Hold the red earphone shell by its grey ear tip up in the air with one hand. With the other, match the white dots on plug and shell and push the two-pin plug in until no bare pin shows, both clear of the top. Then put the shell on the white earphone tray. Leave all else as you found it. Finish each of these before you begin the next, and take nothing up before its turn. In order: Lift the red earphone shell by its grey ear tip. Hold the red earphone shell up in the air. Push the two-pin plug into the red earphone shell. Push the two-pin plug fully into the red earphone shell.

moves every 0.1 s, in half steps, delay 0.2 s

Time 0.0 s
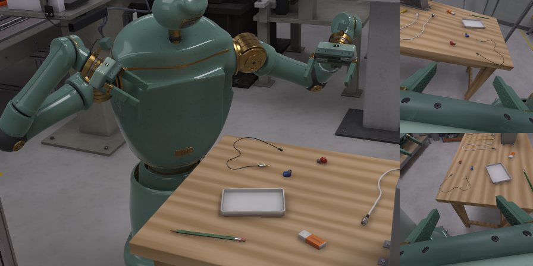C527 R453654608582556488488496401110e359676609 L580671657459548423412500547110e585703739

hold
R503500499497498501500 L499500497500502500500
R506500497495496502460 L498500487499506502460
R513502489490492501460 L497498473496512502460
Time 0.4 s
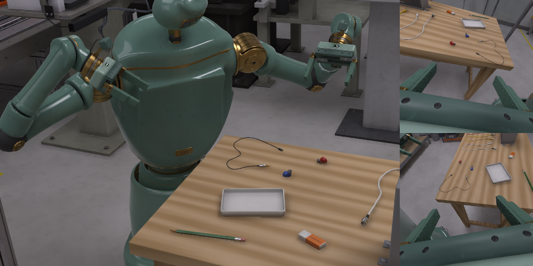C527 R453654608582556488489495401110e359676609 L580671657459548423412500547110e585702739

R521502484484488500460 L498498460494518503460
R528504479478484502460 L496498450493524505460
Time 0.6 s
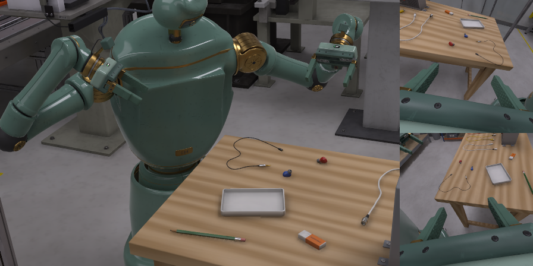C527 R454654607582556488492491401070e360676608 L579671654455547424414500551072e587701738

R533504475473480503460 L495498444491528504500
R535506471470478504500 L495498444491528504500
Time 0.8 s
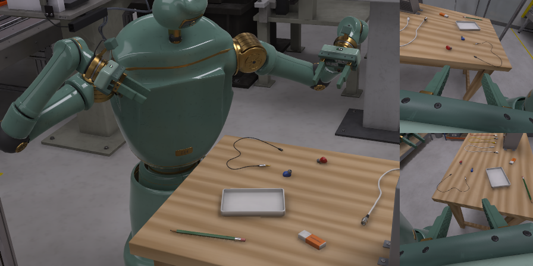C527 R458655603582556489500481402019e362676606 L579671647445544429420500561032e590699735

R535506471471478502500 L496498447491526504500
R536504472471480502500 L495498451493524505500
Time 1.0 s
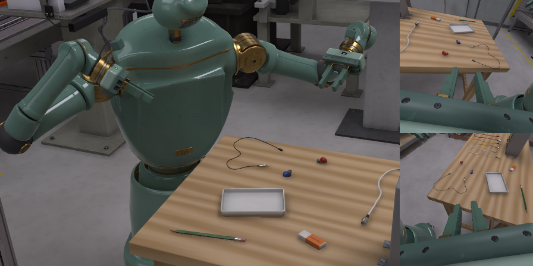C527 R461656601582556490506473404019e365676603 L578671642439542432426500567032e593695732

R536504472471480502500 L498498455493522505500
R536504472471480502500 L498498462494518503500
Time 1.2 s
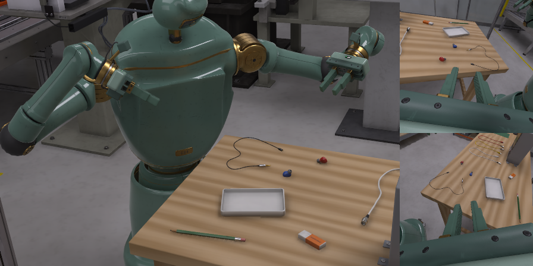C527 R465656598582556490514463408019e368676601 L578671637432539437432501574032e596690728

R534506473471478502500 L499498469495512502500
R534504473470478504500 L498498476495510502500
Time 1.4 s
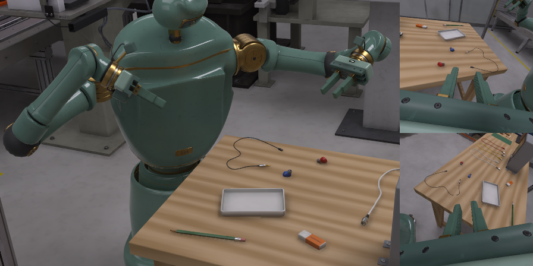C527 R469657594582556491522454414019e371676599 L578671632427537442438501578032e599685725

R534504473470480504500 L498498478496510502500
R536504472471480502500 L501500478496510502500
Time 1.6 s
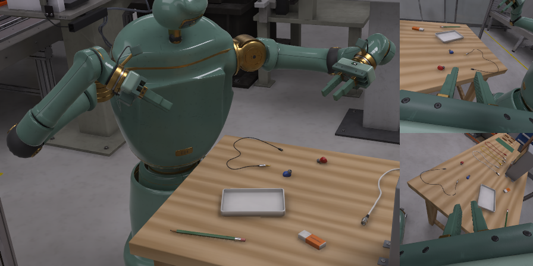C527 R472658591582556492530445422019e374676597 L577670629425535444441502581032e600681723

R535506474471478502500 L499498477496510502500e509486473
R535506471469478501500 L499498474495514502500e508500454
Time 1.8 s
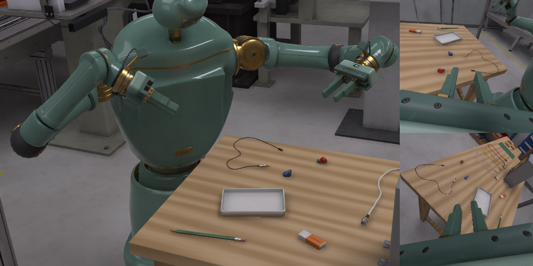C527 R476658588582556492536438430019e378675596 L577671627422534447444503583032e601679721

R535504471471480502500 L498498467496516500500
R534504473471480502500 L496502463498516496500
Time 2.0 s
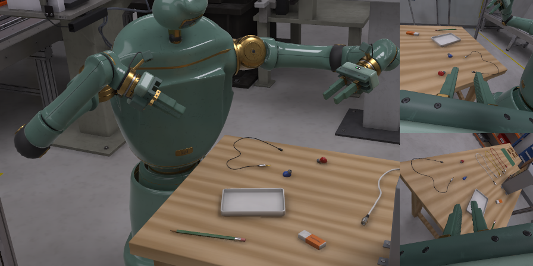C527 R481659584582556493543429444019e381675594 L577670623419532452450504587032e602678716

R535506474471478502500 L495504465499514493500
R535506474471478502500 L494506469503512486500
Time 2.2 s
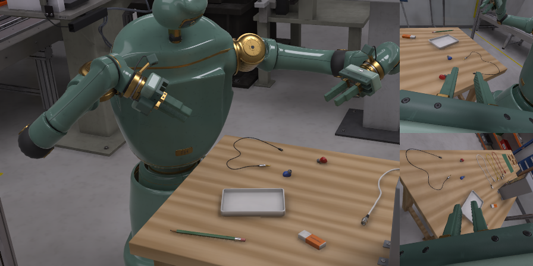C527 R484660582582556493547426452019e384674593 L577671620417533455454505589032e602681708

R534504473471480502500 L492510473508510477500
R531504474473480503500 L492514477510508471500
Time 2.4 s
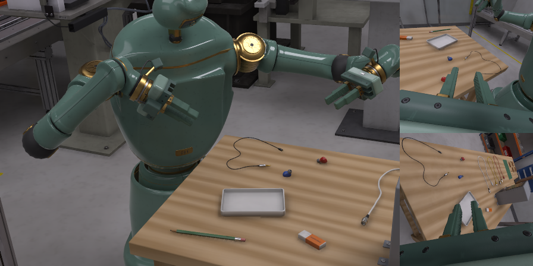C527 R488661579582557494551422465019e387673591 L576672617416537460459506591032e602682701

R529502477476482502500 L494516478512508467500
R523502483481488501500 L493516480513506466500
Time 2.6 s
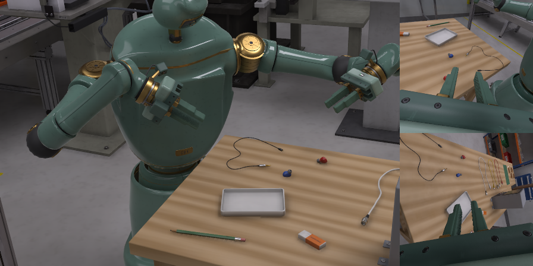C527 R491661576582557495555420477019e390672590 L575673614419547464463507592032e602679696

R513502489488492500500 L493514480512504467500
R505500496493496501500 L495514481510506466500
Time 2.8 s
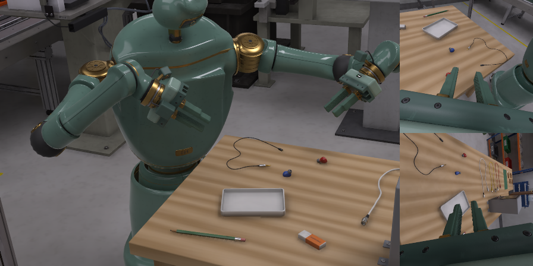C527 R494662573582557495556419486019e392672590 L575675611425558469466507594032e602677691

L496514482511506465500
L495514481513506466500
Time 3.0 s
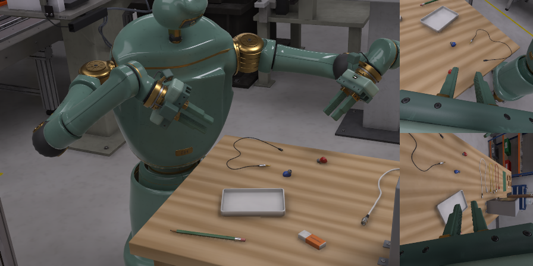C527 R495662573582558494557418489019e393671589 L574677609434570474470507595032e601674687

L495514481513506466500
R500498500 L496512482513506466500
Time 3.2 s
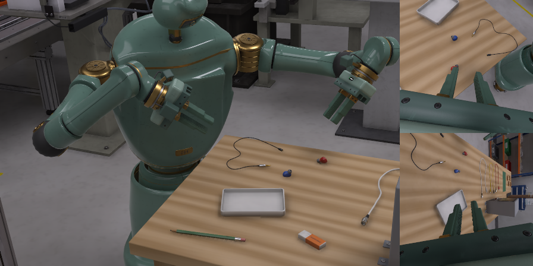C527 R495662573582557494557418489019e393671589 L573679607441577478472506596032e600670683

L496512482512504467500
L497512480512504467500
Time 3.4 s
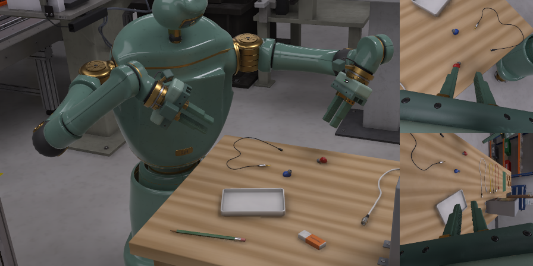C527 R495662572582557494557418489019e393671589 L573681604453587484475505597032e599667679

L497512480513506466500
L498510483512506467500
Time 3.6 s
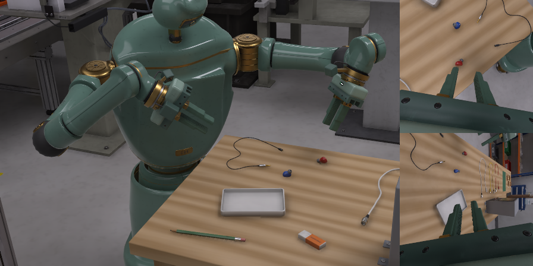C527 R495662572582557494557418489019e393671589 L573682603461591487477504597032e597663675

L497512485511506469500
L498520487508504474500
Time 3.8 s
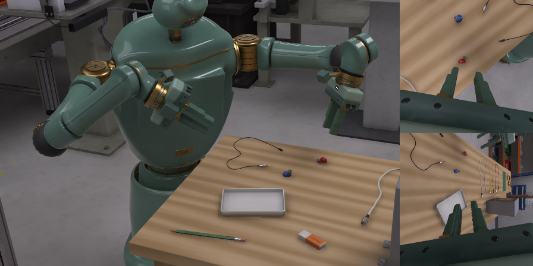C527 R495662572582557494557418489019e393671589 L572684600474596493480501598032e595660671

L495530488505504482500
L497536494503502490500
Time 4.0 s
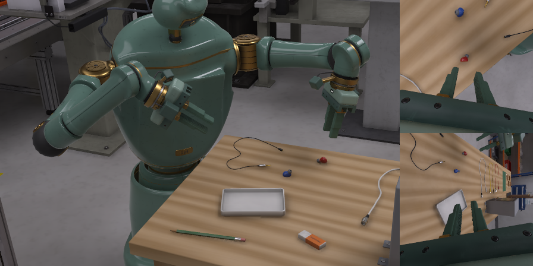C527 R495662572582557494557418489019e393671589 L572685599481598496481500598032e594657668

L497536498
L497528501499500497500
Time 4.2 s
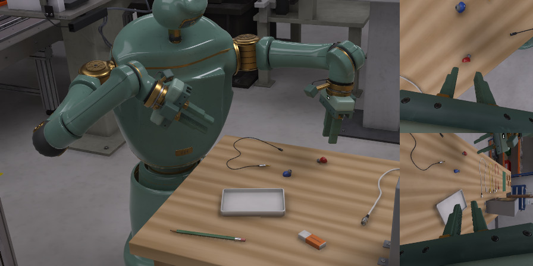C527 R495662572582557494557418489019e393671589 L572690598485599498482500598032e593659666

L496518502
L496510502
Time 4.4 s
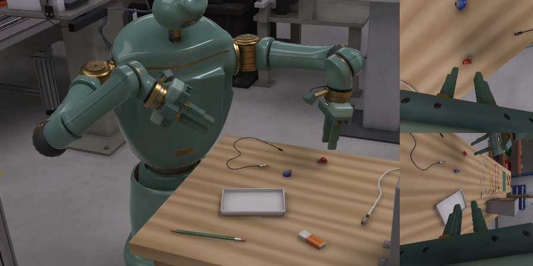C527 R495662572582557494557418489019e393671589 L571693598486599498482500598032e593661666

hold
hold
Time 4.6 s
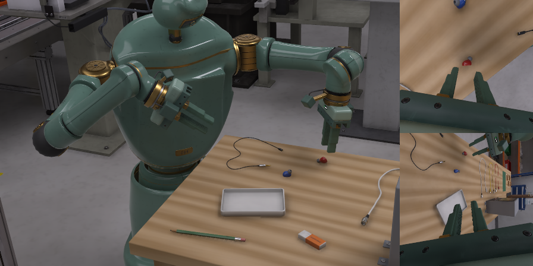C527 R495662572582557494557418489019e393671589 L571694598487599498482500598032e593661667

hold
hold
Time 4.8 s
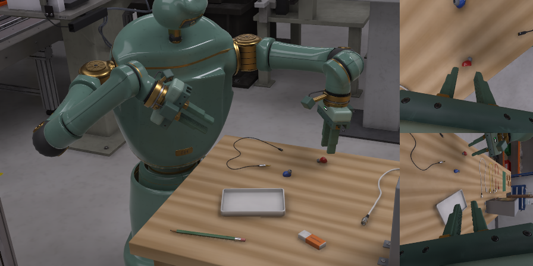C527 R495662572582557494557418489019e393671589 L571694598486599497482500598032e593661667

hold
R499498502
R498496503 L501496503
hold
L499498502
hold
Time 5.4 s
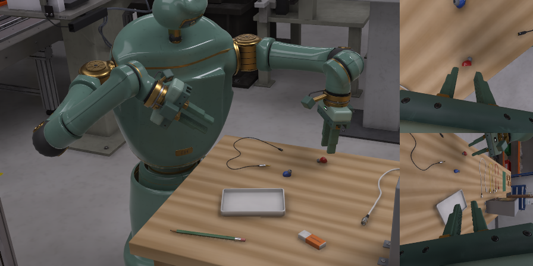C527 R495661573582557494557418489019e393671589 L571694598486599497482500598032e593661667

hold
L499502502
L497510501500498500500
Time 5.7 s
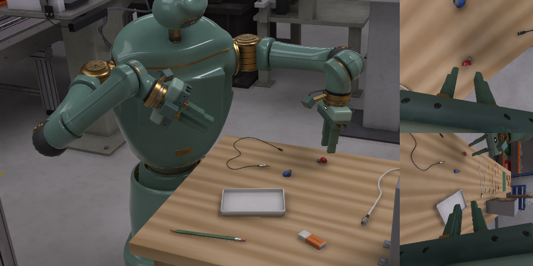C527 R495661573582557494557418489019e393671589 L571694598486599497482500598032e593661667

L496520500
L494528499499496502500
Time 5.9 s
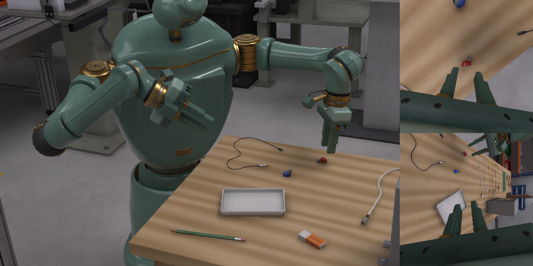C527 R495661573582557494557418489019e393671589 L571695598487599497482500598032e593662667

L494532499
L494528499500498500500
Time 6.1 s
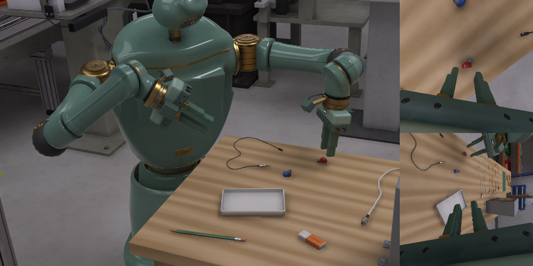C527 R495661573582557494557418489019e393671589 L570699598486599497480500598032e594664667

L496522500
L497514501e498516499
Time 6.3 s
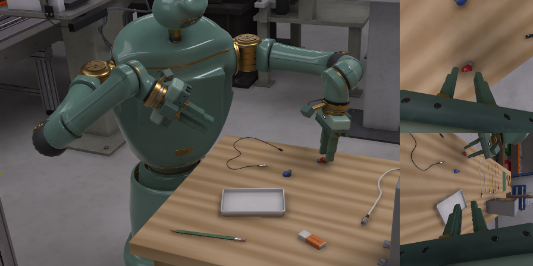C527 R495661573582557494557418489019e393671589 L570702597486599497480500598032e593666667

L499506502
hold
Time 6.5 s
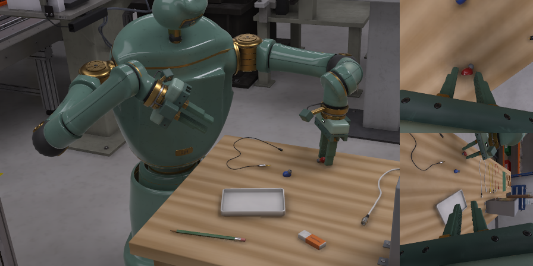C527 R495661573582557494557418489019e393671589 L570704597486599497479500598032e593668667

hold
L499500502500500500496
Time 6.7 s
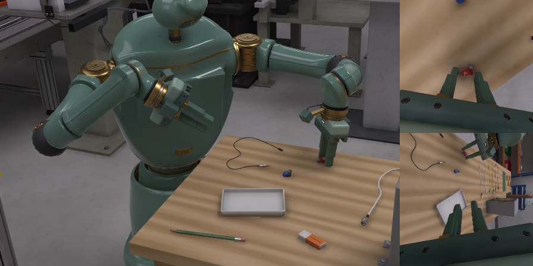C527 R495661573582557494557418489019e393671589 L570704597486599497479500598032e593668667

hold
L499500502500500500496
hold
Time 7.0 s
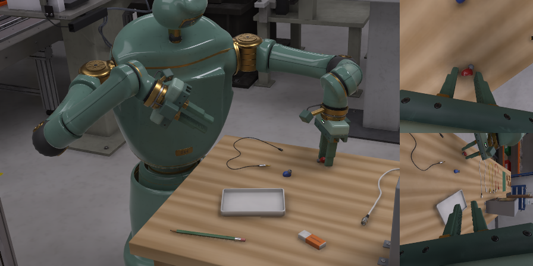C527 R495661573582557494557418489019e393671589 L570704597486599497479500598028e593668667

L499500502500500500496
hold
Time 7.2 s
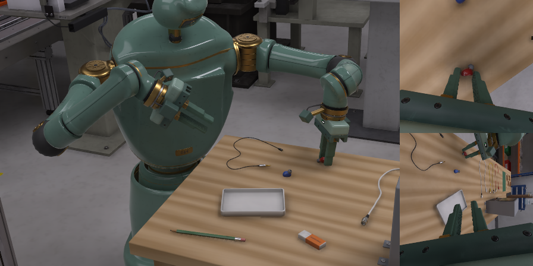C527 R495661573582557494557418489019e393671589 L570704597486599497479500598024e593668667

L500500500500500500496
hold
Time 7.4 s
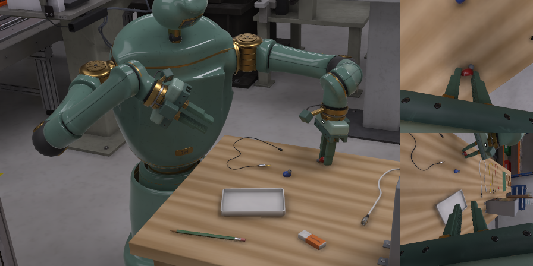C527 R495661573582557494557418489019e393671589 L570704597486599497479500598021e593668667

L500500500500500500496
hold
L499500502
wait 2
R489502496498500503500 L499492502502498504500
R475506488496500507500 L497480501504496505500
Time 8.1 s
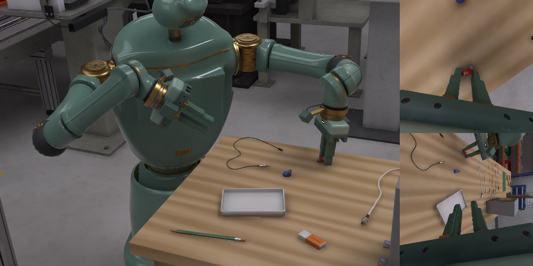C527 R495661573582557494557418489019e393671589 L570704597487599497479500598021e593668667

R452510475494500510500e474494506 L491464500505492507500
R435516465493502517500 L481454496510488510500
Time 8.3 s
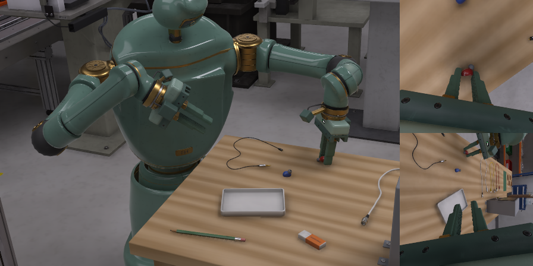C527 R492662571580559493559420490019e391670590 L569702597485599499478498598021e593667666

R430522461492502518500 L464458491514484515500
R437524462492502518500 L447464484515480518500
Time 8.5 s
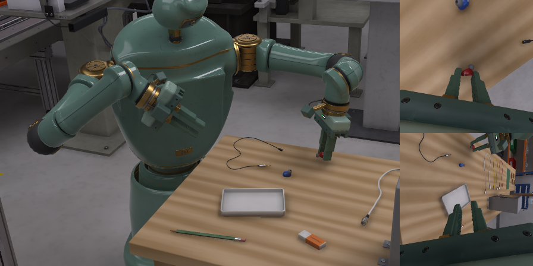C527 R483665567575565491565424493019e387670591 L567696597479598502473492596021e592665664

R459526470494502515500 L432474478517478519500
R484524479495500509500 L422482475518478522500
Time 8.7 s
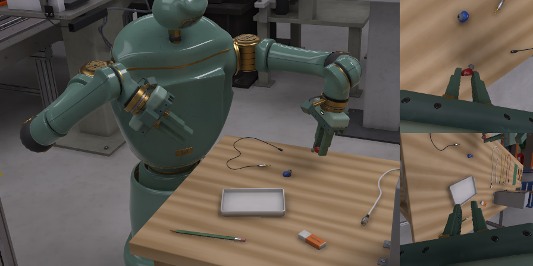C527 R477667563571569488569428494019e383668592 L560693595472596507466484593021e589663660

R500520488497500505500 L419484473519478522500
R506512497 L417484472519476522500
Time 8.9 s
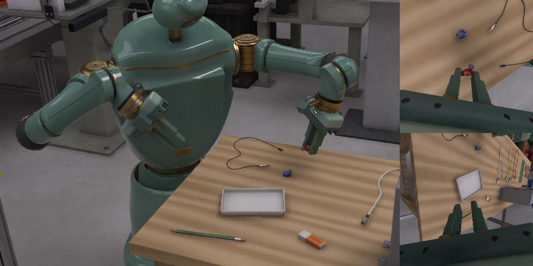C527 R476670561570571488571429495019e382668593 L554691593466593510462477589021e585663655

R506506501 L416484471518476522500
L417486472517476523500e453526457
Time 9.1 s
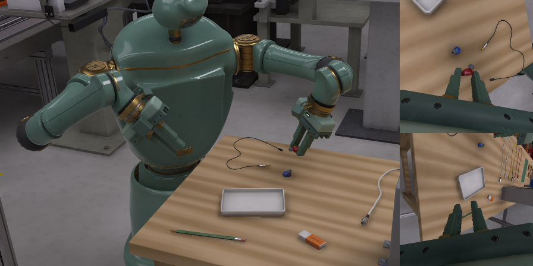C527 R477671560569571487571430495019e383668592 L543689589455588515456464582021e580663649

L417484472517476523500e452526459
L417484472518476522500e450524463
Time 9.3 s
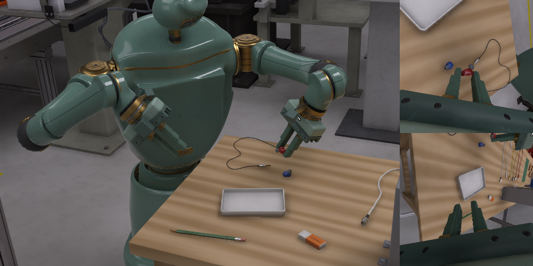C527 R477672560569571487571430495019e383668592 L536688586449584516453457577021e575666645

L417482469518476522500
L417482469517478523500
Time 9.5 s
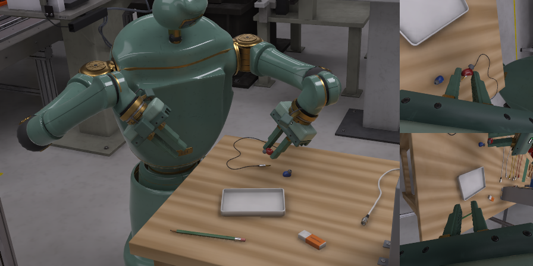C527 R477672560569571487572430495019e383668592 L525686582439577518450445567021e569668641

L418484470517478523500
L419484468518476522500
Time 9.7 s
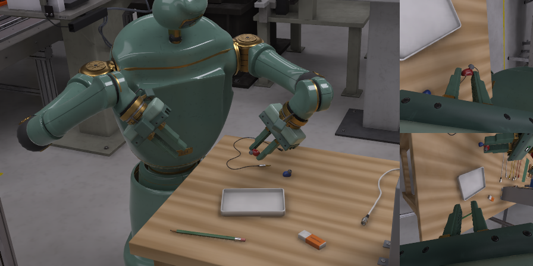C527 R477672560569571487572430495019e383668592 L518685580433572518450438561021e563670638

L418482467518476522500
L418480467517476523500
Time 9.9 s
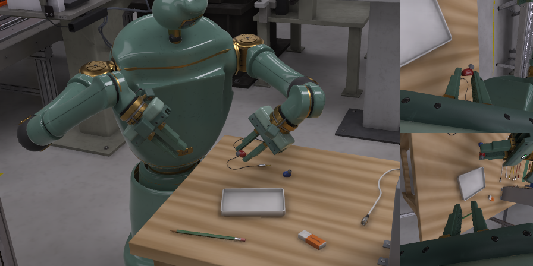C527 R477672560569571487572430495019e383668592 L507683576425563517451428549021e557672635

L420480466517474523500
L422482467518474522500
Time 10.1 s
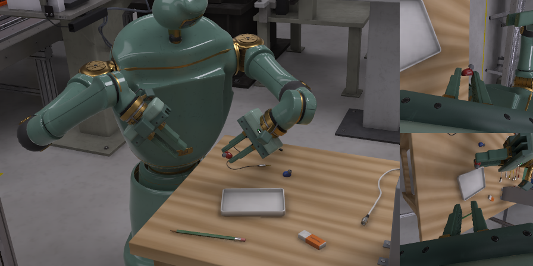C527 R477672560569571487571430495019e383668592 L500681573420558515452423542021e551673633

L428482469516478521500e447520488
L437484473512482519500e452518491
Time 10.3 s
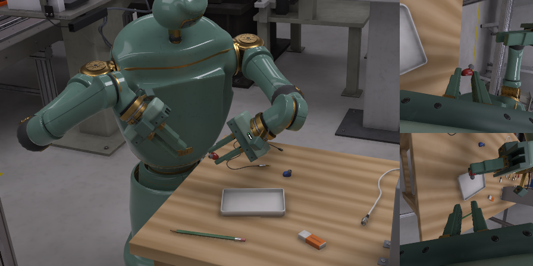C527 R477672560569571487572430495019e383668592 L492680570414550512455416532021e546675631

L455488482508486514500
L472492489505490507500
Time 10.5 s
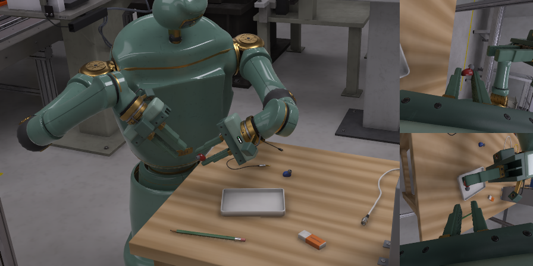C527 R477672560569571487571430495019e383668592 L484678566410542508460411523021e540677630

L487494495502494504500
hold
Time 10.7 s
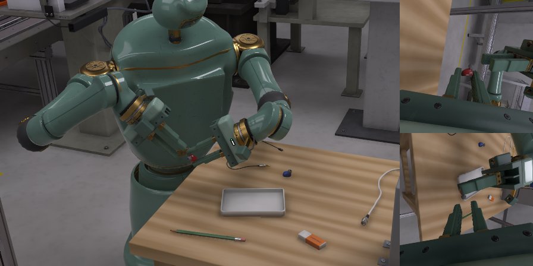C527 R477672560569571487571430495019e383668592 L481677565409540506462410520021e538678630

hold
hold
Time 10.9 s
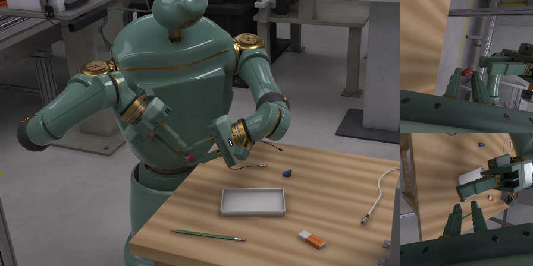C527 R477672560569571487571430495019e383668592 L481677565408540506462410519021e538678630

R500502500
R502508501
R506516501
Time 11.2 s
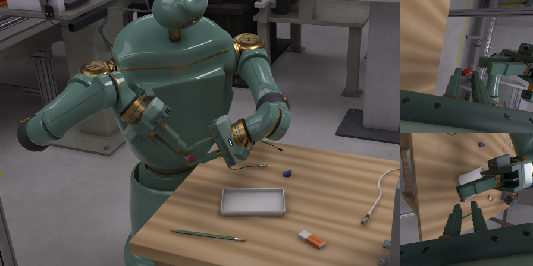C527 R477672560569571487571430495019e383669592 L481677565408540506462410519021e538678630

R508518502
R509516500
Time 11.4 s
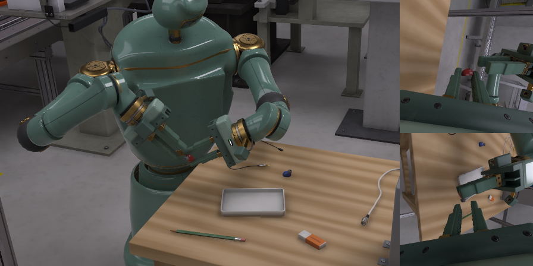C527 R478673560569571487571430495019e383669592 L481677565409540506462410519021e538678630

R510512499
R507508499
